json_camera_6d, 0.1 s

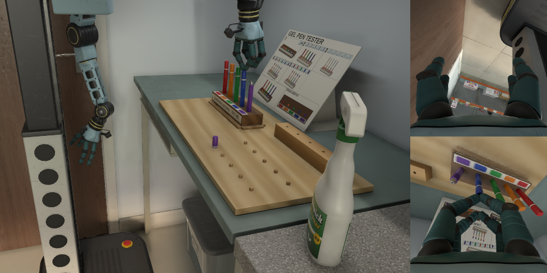R 137 -222 1084, 7 87 48, -63 -34 70, 0, tips 18 -4 130, 19 8 132, -19 5 131, -19 -6 131. L -532 68 1493, -54 80 26, 54 56 -62, 112, tips 19 66 131, 19 -66 131, -19 -66 131, -19 66 131. Base. Camera 1323, 5 -92 -40
{"right": {"position": [0.137, -0.222, 1.084], "rotation": [-0.776, 0.351, -0.524, -0.627, -0.335, 0.703], "gripper": 0.000, "thumb": [0.018, -0.004, 0.130], "index": [0.019, 0.008, 0.132], "middle": [-0.019, 0.005, 0.131], "ring": [-0.019, -0.006, 0.131]}, "left": {"position": [-0.532, 0.068, 1.493], "rotation": [0.642, 0.197, 0.741, 0.543, 0.565, -0.621], "gripper": 0.112, "thumb": [0.019, 0.066, 0.131], "index": [0.019, -0.066, 0.131], "middle": [-0.019, -0.066, 0.131], "ring": [-0.019, 0.066, 0.131]}, "base": [0.000, 0.000, 0.000]}

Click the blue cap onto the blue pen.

{"right": {"position": [0.136, -0.206, 1.091], "rotation": [-0.777, 0.355, -0.520, -0.626, -0.340, 0.702], "gripper": 0.000, "thumb": [0.018, 0.007, 0.125], "index": [0.019, -0.014, 0.120], "middle": [-0.019, -0.012, 0.121], "ring": [-0.019, 0.011, 0.121]}, "left": {"position": [-0.531, 0.068, 1.494], "rotation": [0.640, 0.199, 0.742, 0.542, 0.567, -0.620], "gripper": 0.112, "thumb": [0.019, 0.066, 0.131], "index": [0.019, -0.066, 0.131], "middle": [-0.019, -0.066, 0.131], "ring": [-0.019, 0.066, 0.131]}, "base": [0.000, 0.000, 0.000]}
